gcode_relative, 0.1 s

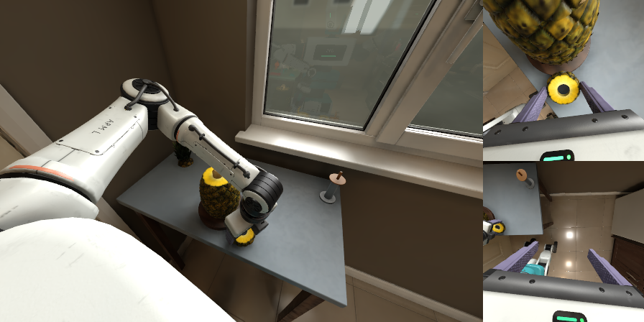R 403 -282 413, 0 0 -100, 0 -100 0, 128. L 353 176 29, 9 23 -97, 94 -34 0, 86. Base. Head 33 40. Camera 142 46 523, 65 41 -64, 54 -84 0

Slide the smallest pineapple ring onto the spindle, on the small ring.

T2 G91 G1 X-0.5 Y-2.5 Z14.0 A-1.3 B1.0 C0.0 S85.1
